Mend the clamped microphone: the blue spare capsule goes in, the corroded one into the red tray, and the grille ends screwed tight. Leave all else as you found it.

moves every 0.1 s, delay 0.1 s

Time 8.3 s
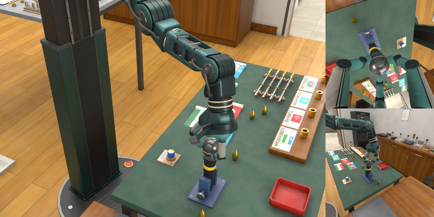C535 R529671445491596527470471591043t500469652i524514652m473516652e491599497

R502498500500494500500
hold
hold
R501500500500500500500
hold
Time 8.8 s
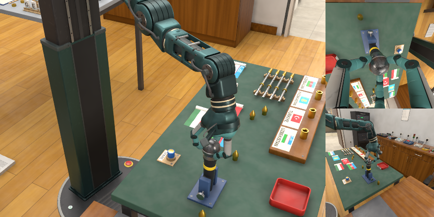C535 R529671444486596525455472585043t500469652i524514652m473516652e490599498

hold
hold
R501499500500502500500t500524490i471484483m530482484
R502498501501503500500t500510497i487493495m513492495
R502498501501504500500t500499500i500500501m500500501
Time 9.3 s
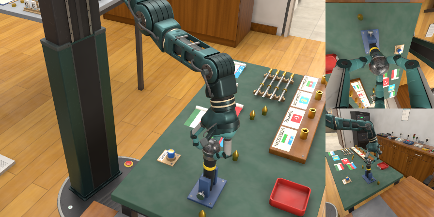C535 R529671444487596525456472585044t500469652i524514652m473516652e490599498

R502499500500506500500t500499500i501500500m499501500
R501500500500514500500t500499500i501501500m499501500
R500501501500526500500t500498500i501500499m499501499
R498502501500540500500t500495500i502501499m497502500
R497503501500551500500t500494500i506503499m496502500
